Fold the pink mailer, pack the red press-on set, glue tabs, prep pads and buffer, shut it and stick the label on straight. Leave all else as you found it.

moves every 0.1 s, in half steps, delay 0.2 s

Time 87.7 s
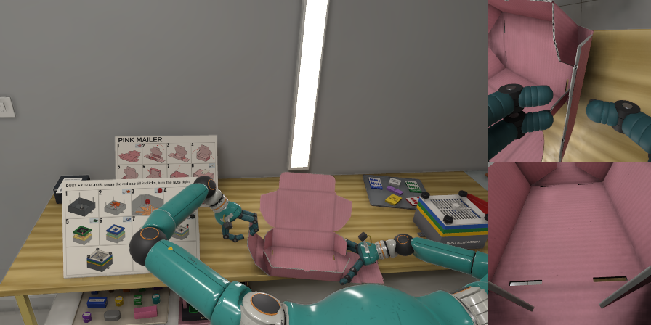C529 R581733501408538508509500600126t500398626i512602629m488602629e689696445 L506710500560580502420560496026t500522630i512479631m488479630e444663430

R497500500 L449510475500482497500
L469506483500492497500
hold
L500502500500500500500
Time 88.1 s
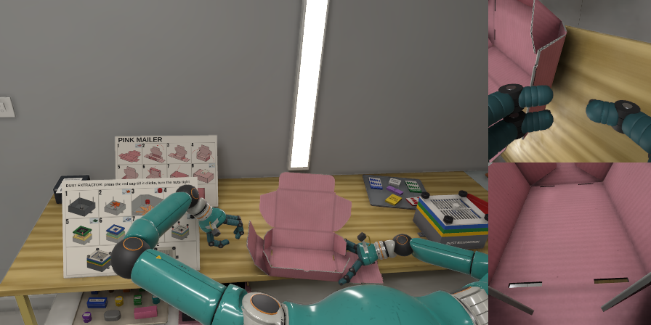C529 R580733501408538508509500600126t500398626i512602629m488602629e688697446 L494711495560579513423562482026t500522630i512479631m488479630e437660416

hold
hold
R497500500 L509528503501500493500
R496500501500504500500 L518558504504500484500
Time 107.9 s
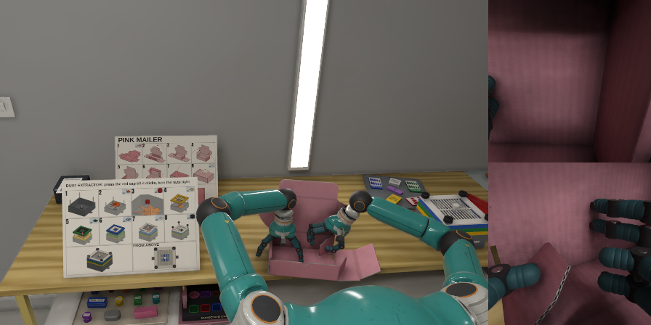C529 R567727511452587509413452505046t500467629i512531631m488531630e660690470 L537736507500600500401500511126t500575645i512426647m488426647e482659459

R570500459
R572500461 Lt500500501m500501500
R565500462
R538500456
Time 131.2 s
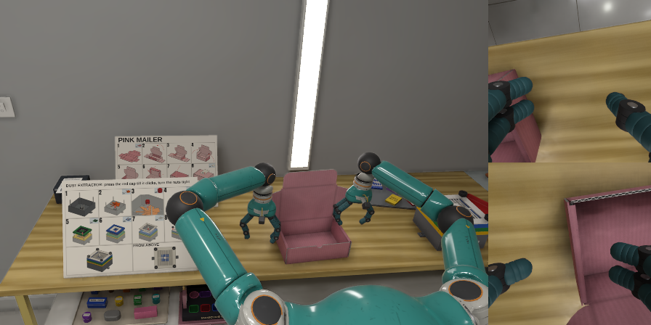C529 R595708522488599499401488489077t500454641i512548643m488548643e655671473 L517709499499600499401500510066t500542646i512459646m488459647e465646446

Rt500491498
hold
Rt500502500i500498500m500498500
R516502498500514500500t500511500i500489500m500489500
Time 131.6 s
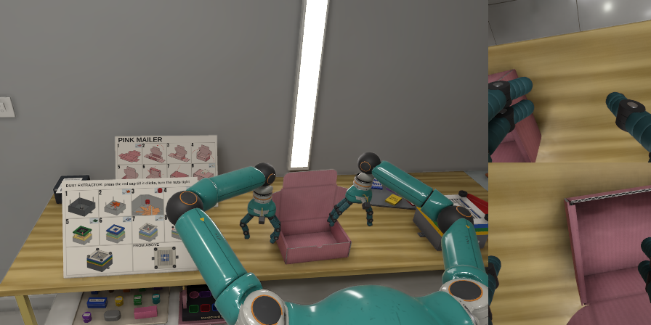C529 R595708522488599499401488489126t500425646i512573647m488574647e655671473 L517709499499600499401500510066t500542646i512459646m488459647e465646446

R537502497499530499500t500512500i500489500m500489500
R552502495499542499500t500510499i500490499m500490499
R559502496499548499500t500507499i500490499m500490499
R562502496497550497500t500506500i500489500m500490500e546492475
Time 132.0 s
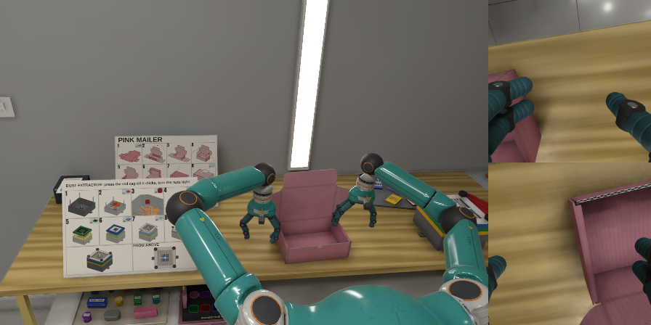C529 R601708522489599500401489503110t500436646i512563647m488563647e661671471 L517709499500600499401500510066t500542646i512459646m488459647e465646446

R562502496496552499500t500506500i500488500m500489500 Le501494499
R561502495497552497500t500506500i500488500m500488500
R564500495497552497500t500507500i500490500m500489500
R564506495497552497500t500508500i500495500m500495500
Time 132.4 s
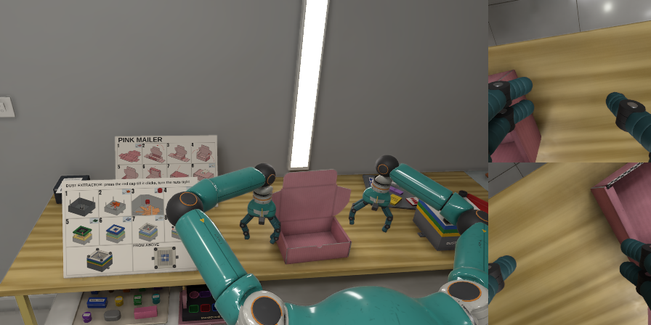C529 R612709521490600501407490536093t500443646i512552647m488553647e668670467 L517709498499600499401500510066t500542646i512459646m488459647e465646446

R562502496497552497500t500508500i500497500m500496500
R562502496497550497500t500508500i500498500
R562502496497550497500t500500501i500496500m500496500
R562502496497552497500t500498500i500499500m500499500 L484500499
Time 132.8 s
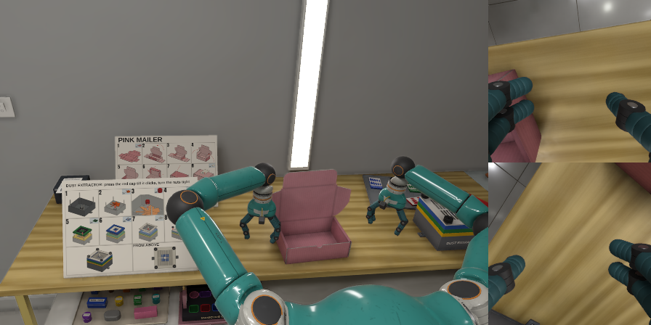C529 R626709520493600502428493570075t500451646i512543647m488544647e676668462 L517709499499600499401500510066t500542646i512459646m488459647e465645445

R562504494497552497500t500498500 L466500498
R562502494499552496500t500507499i500495499m500495499 L446500495
R561502495499550496500t500501500i500501500m500501500 L435500492
R557502496497546497500t500503500i500499500m500499500 L439500494
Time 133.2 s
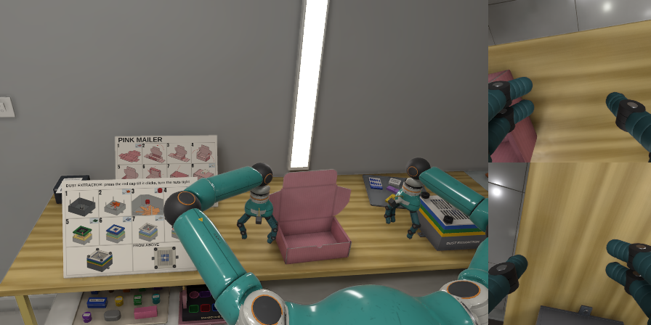C529 R640710520495600502460496592072t500452646i512541647m488541647e682668456 L514708498500600499401500510066t500542646i512459646m488459647e463645444

R549502498497542497500t500501500i500503500m500502500 L450500494
R533502498499526499500 L470500496
hold
R503500500500502500500m500501500
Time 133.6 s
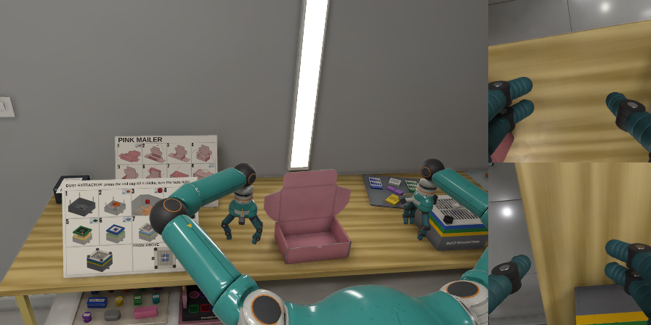C529 R652710519498600501495499600067t500456646i512540647m488540647e686667452 L501708497500600499401500510066t500542646i512459646m488459647e455647438

R500500500
hold
hold
B505498503
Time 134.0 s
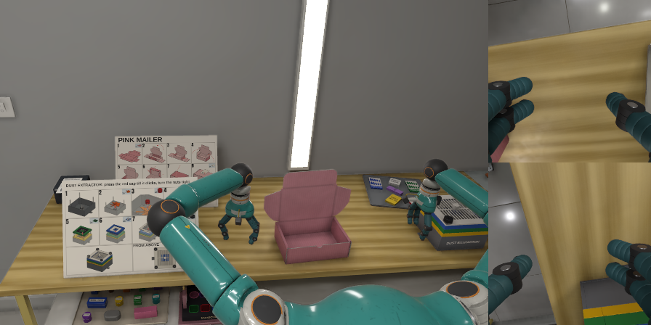C529 R654710519498600501500499600068t500457646i512542646m488541646e687667451 L500708497500600499401500510066t500542646i512459646m488459647e455647437

B516493509
B528488516
B540483523
B548479528
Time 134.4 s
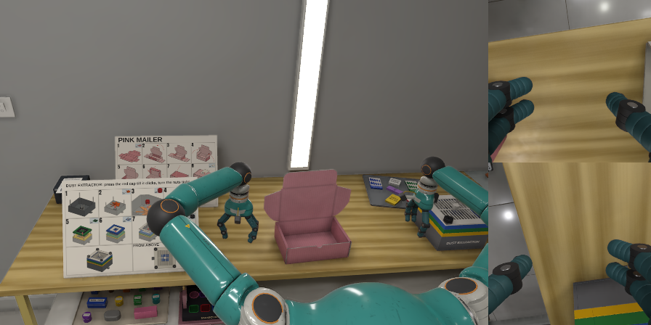C529 R652710527498600501497499600068t500457646i512542646m488541646e687666461 L499708501500600500400500508066t500542646i512459646m488459647e455647441

B554477531
B556476532
B556477532
B552479530
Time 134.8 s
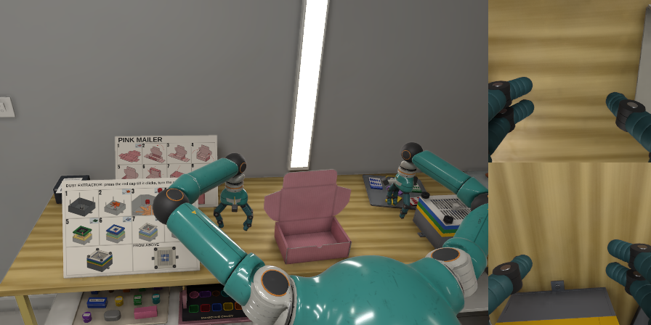C529 R644710558498600501488499599068t500457646i512542646m488541646e684667494 L494708518500600499400500499066t500542646i512459646m488459647e455647454

B545481526
B535485520
B524490514
B511495507
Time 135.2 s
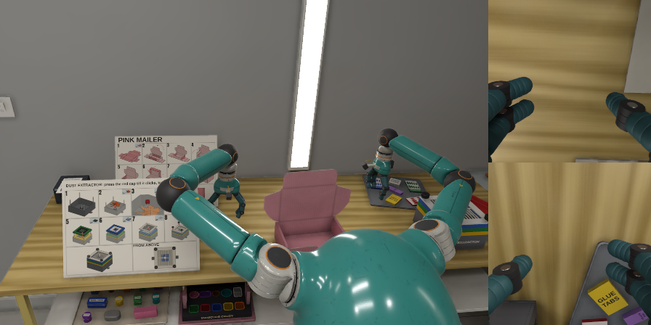C529 R635711582498600500480499598068t500457646i512542646m488541646e680667519 L488709532500600499400500491066t500542646i512459646m488459647e455647463

R499496496
L500498494
hold
hold
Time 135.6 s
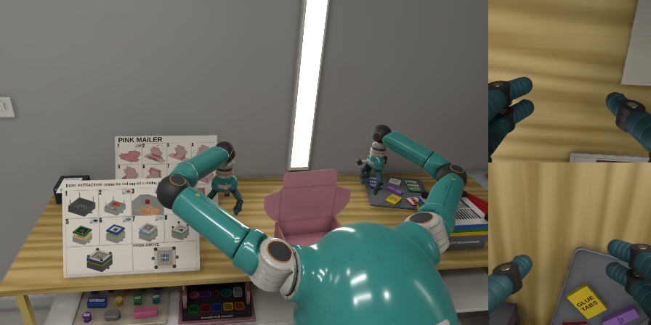C529 R632710587498600500479499598068t500457646i512542646m488541646e678667529 L486708534500600499401500489066t500542646i512459646m488459647e454647467

hold
hold
hold
R528486505
R557472511
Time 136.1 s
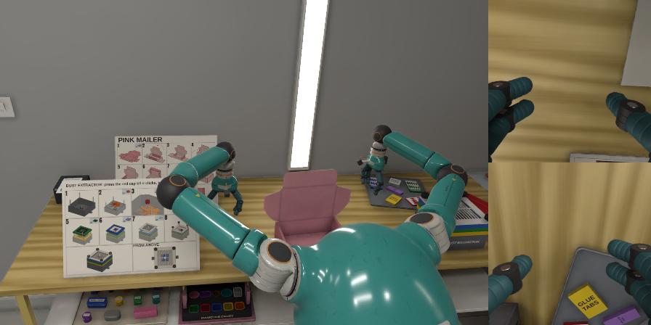C529 R632710588498600500479499598068t500457646i512542646m488541646e678667528 L486708534500600499401500489066t500542646i512459646m488459647e454647467

R579462516
R591464519
R599476519
R602496516
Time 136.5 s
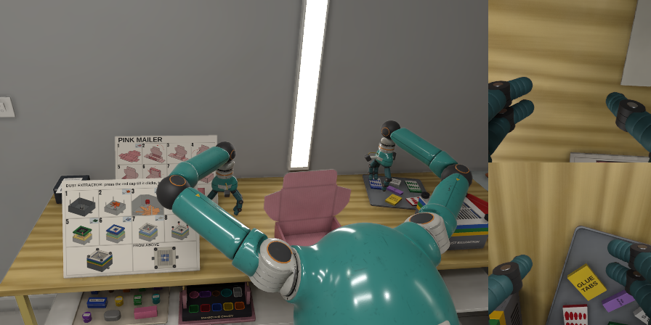C529 R643705590498600501479499598068t500457646i512542646m488541646e681664526 L486708534500600499401500489066t500542646i512459646m488459647e454647467

R603516514
R602528513
R602534513
R598534511
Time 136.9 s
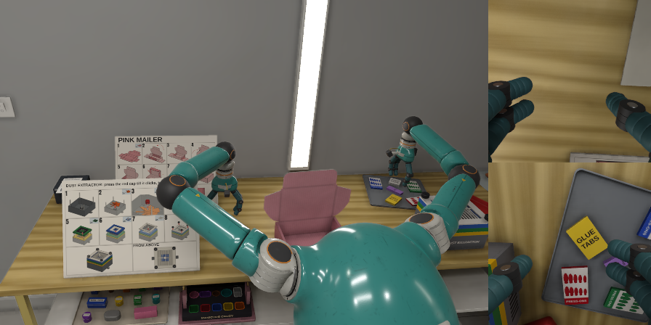C529 R668705594497600501479499598068t500457646i512542646m488541646e686664522 L486708534500600499401500489066t500542646i512459646m488459647e454647467

R586530512
R569524509
R538514504
R511506503
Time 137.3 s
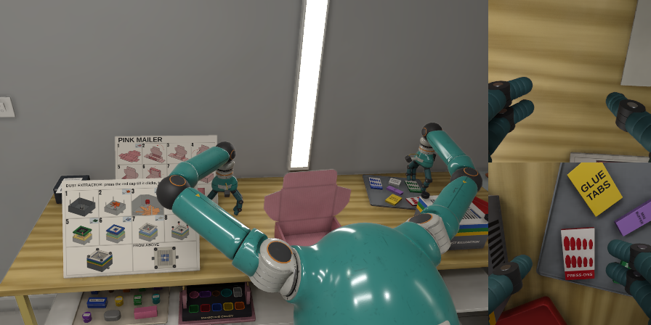C529 R686711597497600501479498598068t500457646i512542646m488541646e686665522 L486708534500600499401500489066t500542646i512459646m488459647e454647467

hold
hold
hold
hold
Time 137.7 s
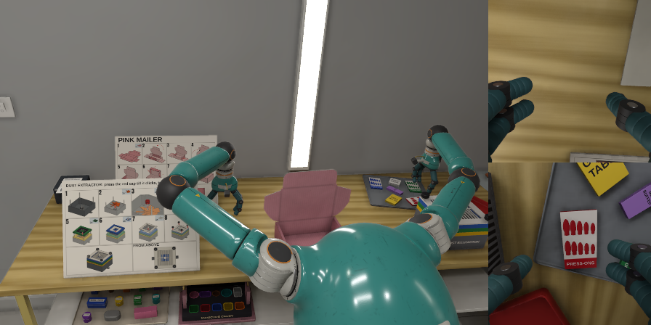C529 R691713598498600501479498598068t500457646i512542646m488541646e685666523 L486708534500600499401500489066t500542646i512459646m488459647e454647467

R499498499
hold
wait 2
R506522506e493500504
R511544514
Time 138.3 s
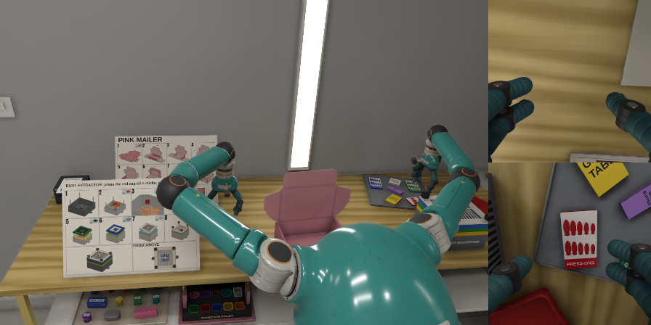C529 R691713597498600501479498598068t500457646i512542646m488541646e685666523 L486708534500600499401500489066t500542646i512459646m488459647e454647467

R513560521500498500500
R514568522
R511562514
R506550506
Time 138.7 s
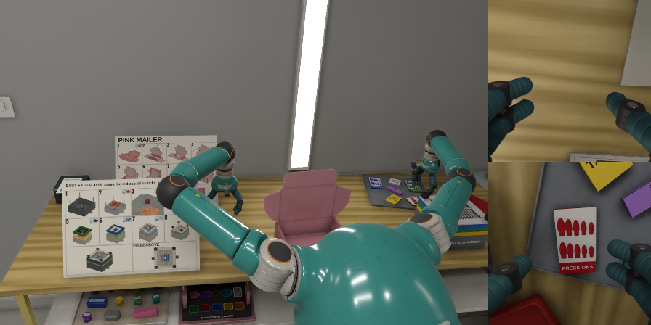C529 R693723601498600501478498598068t500457646i512542646m488541646e681671527 L486709534500600499401500489066t500542646i512459646m488459647e454647467

R501536501
R500526500t500504500i500496500m500496500
R500514500t500512500i500488500m500488500
Rt500512500i500488500m500488500
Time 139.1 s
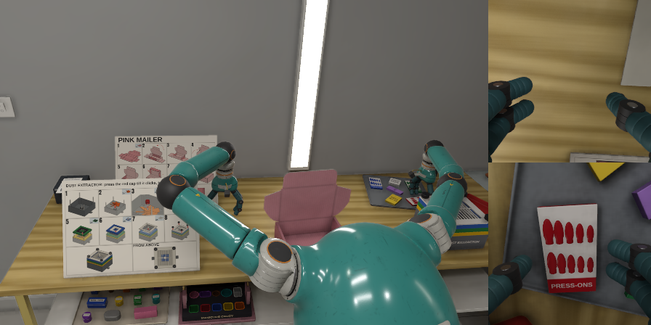C529 R694732602498600501478498598068t500457646i512542646m488541646e680674528 L486708534500600499401500489066t500542646i512459646m488459647e454647467

Rt500501500i500499500m500499500
Rt500504499i500497500m500497500
Rt500507498i500495499m500495499
R500496500t500510498i500492499m500492499
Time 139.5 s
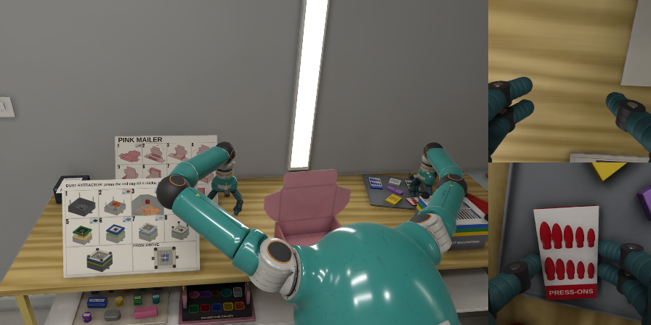C529 R694734602498600501478498598052t500465646i512534646m488534647e680675528 L486708534500600499401500489066t500542646i512459646m488459647e454647467

R497472494m500492499
R493442487t500509499i500493499
R488424483500496500500
R481420479500492500500
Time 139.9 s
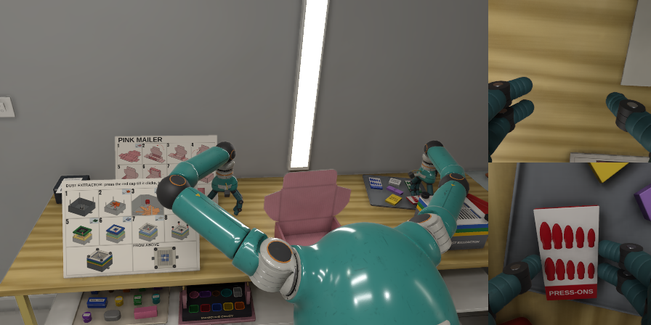C529 R694728601498600501478498598048t500467645i512532646m488532646e682672526 L486709534500600499401500489066t500542646i512459646m488459647e454647467

R464424474500480500500
R446432467500466500500
R432450464499456501500
R425464466499448501500
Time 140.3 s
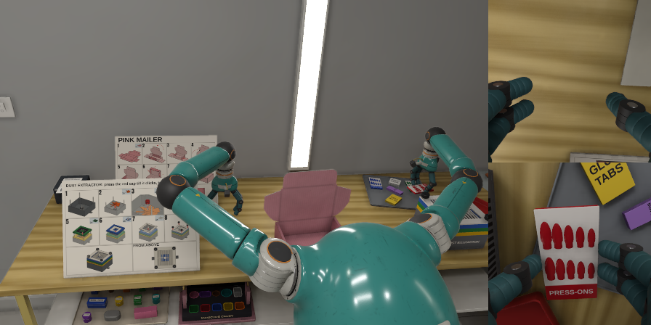C529 R686712595499600502464498593048t500467646i512532646m488532646e688665520 L486709534500600499401500489066t500542646i512459646m488459647e454647467

R422470466499446501500
R422470466500446500500e507480487
R422470466500448500500
R422470466499448501500 L503498497t500496500i500504500m500504500
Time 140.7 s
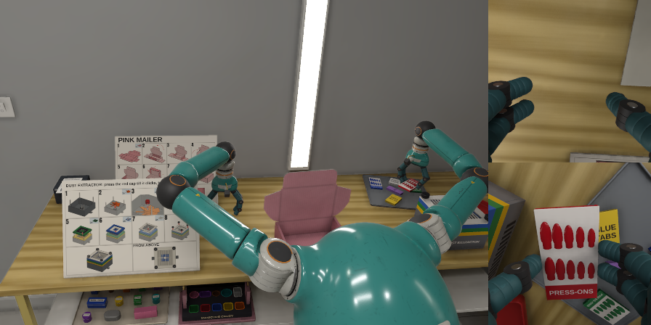C529 R669704587499600502430498572048t500467646i512532646m488532646e691660515 L486709534500600499401500489066t500542646i512459646m488459647e454647467

R422470466499446501500 L515496481501498496500t500488500i500512500m500512500
R422472466499446501500 L531492463503494491500t500488500i500512500m500512500
R422470466499446501500 L542488446504492484500t500488500i500512500m500512500
R422470466500446500500 L544484434505490480500t500489500i500512500m500511500
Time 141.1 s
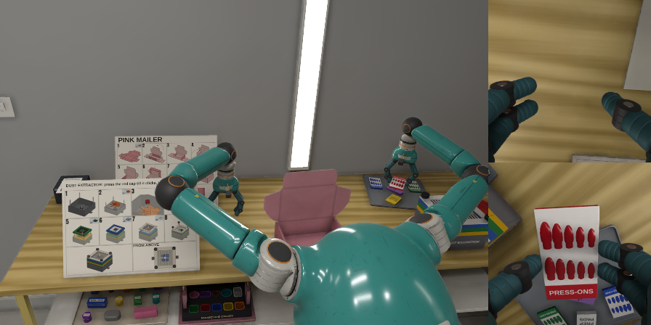C529 R654698580498600501410498543048t500467646i512532646m488532646e691659515 L489708532502600500401502488053t500536646i512465647m488466647e454647465

R422470466500448500500 L532478433507484473500t500496499i500503500m500503500
R422470466500448500500e473498527 L516472438508480466500t500497500i500502500m500503500
R422470466499448499500e472496526 L499468446509480462500t500498500i500501500m500502500
R423472467497448500500e468484524 L488468458511480460500t500494499i500505499m500505499
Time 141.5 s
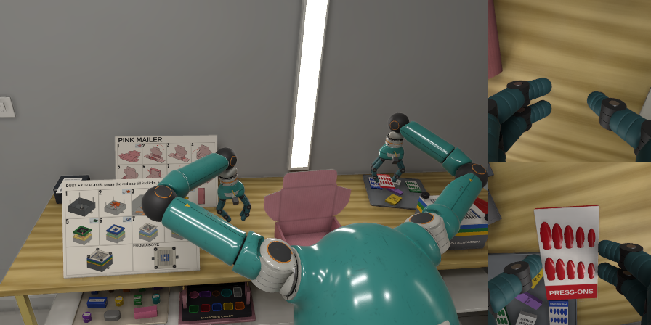C529 R635691571498600501400498498048t500467646i512532646m488532646e686659521 L497703516521597507405522477033t500525645i512475647m488475647e446647448

R429476470499452501500e469478520 L484474465509482465500t500499500i500501500m500501500
R440476472500460500500e473478516 L485478472507484470500t500496499i500503499m500504499
R466486483500476500500e482484510 L493486485t500501500i500501500m500501500
Re496494501 L499496496500498494500
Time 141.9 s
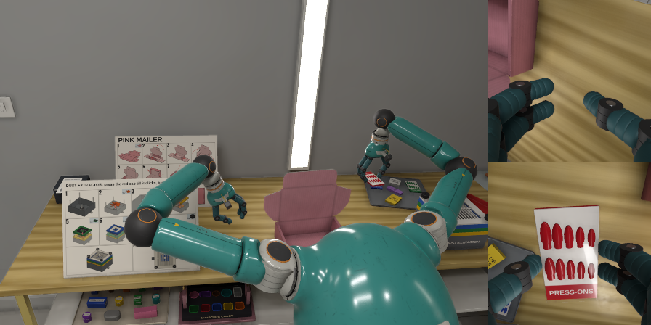C529 R620685564499600501407499463048t500467646i512532646m488532646e679655525 L495697509544588518418548467027t500522645i512478646m488478646e442650428

hold
R501500501499500501500 L499500501500500500500
hold
hold
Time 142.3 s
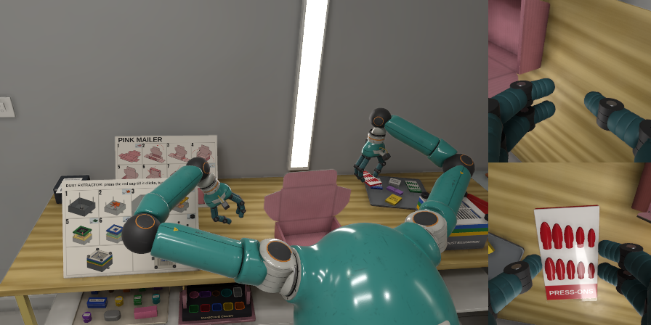C529 R619685563498600500408499460048t500467646i512532646m488532646e679654526 L495696508546587519420550467026t500522645i512479646m488479646e442650426

hold
hold
L501502499
hold
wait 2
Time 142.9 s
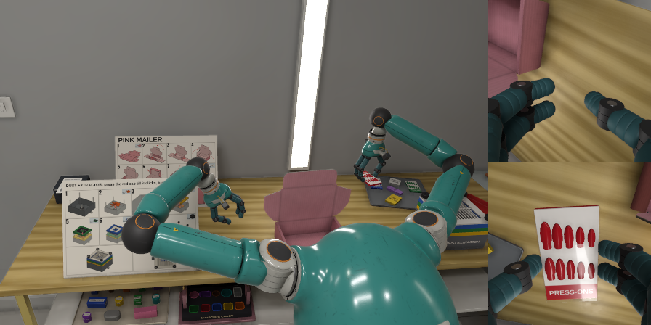C529 R619685563498600500408499460048t500467646i512532646m488532646e679654526 L495696508546587519420550467026t500522645i512479646m488479646e442650426

B498501495
B493502481
B487503463
B483504450
B481504444
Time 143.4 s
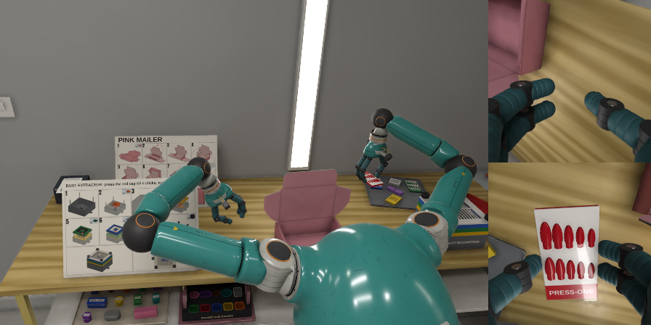C529 R622685562498600500408499462048t500467646i512532646m488532646e681654522 L497697509546587518419550468026t500522645i512479646m488479646e442650428

B482504448
B486503460
B493502478
hold
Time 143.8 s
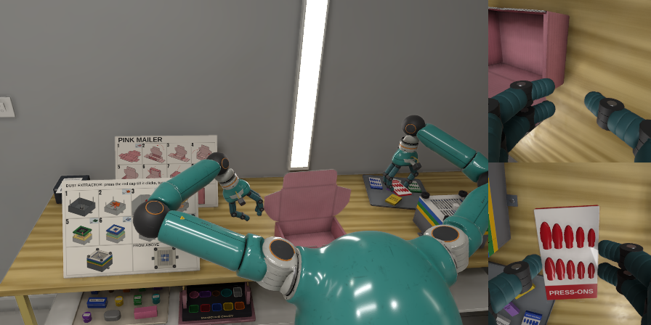C529 R644684545498600501403498477048t500467646i512532646m488532646e696654498 L512696513549587510415550482026t500522645i512479646m488479646e445650442

hold
hold
hold
hold
